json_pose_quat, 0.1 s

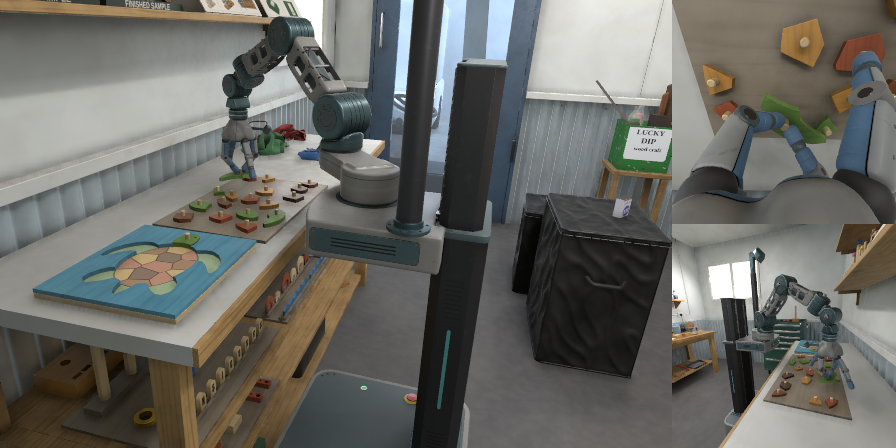R 564 -323 878, 0 0 -100, 68 73 0, 5, tips 0 -11 156, 110 0 149, 0 13 156, -109 0 149. Base. Camera -183 1101 1309, 26 -89 -36, -96 -29 3
{"arm": {"position": [0.564, -0.323, 0.878], "rotation": [0.003, 0.367, 0.930, -0.001], "gripper": 0.005, "thumb": [0.000, -0.011, 0.156], "index": [0.110, 0.000, 0.149], "middle": [0.000, 0.013, 0.156], "ring": [-0.109, 0.000, 0.149]}, "base": [0.000, 0.000, 0.000]}

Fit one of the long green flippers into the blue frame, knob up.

{"arm": {"position": [0.563, -0.273, 0.882], "rotation": [-0.001, 0.371, 0.929, -0.003], "gripper": 0.000, "thumb": [0.000, 0.006, 0.146], "index": [0.103, 0.000, 0.153], "middle": [0.000, -0.014, 0.138], "ring": [-0.102, 0.000, 0.153]}}
